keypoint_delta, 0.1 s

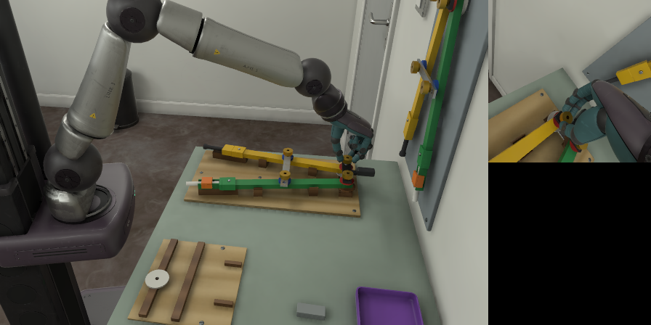R 235 523 833, -1 100 -1, 97 2 24, 15, tips 16 32 124, 23 62 125, 6 63 126, -10 41 57, -22 41 52. Base. Camera 593, 0 54 84, 100 1 0

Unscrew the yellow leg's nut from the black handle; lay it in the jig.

R499500496520500497484499506t500515495i499493498m500491497r500502499l501499501 B500500500
